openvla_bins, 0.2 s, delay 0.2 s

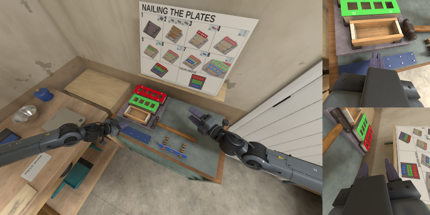R 156 33 567, -56 -52 64, -15 -69 -70, 50. L -223 105 696, 49 -5 87, 72 59 -37, 2. Base. Head 8 58. Camera 729, 0 -53 -85

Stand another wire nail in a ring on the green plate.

128 128 128 128 128 128 136 135 97 137 128 127 123 0 128 128 128 128 128
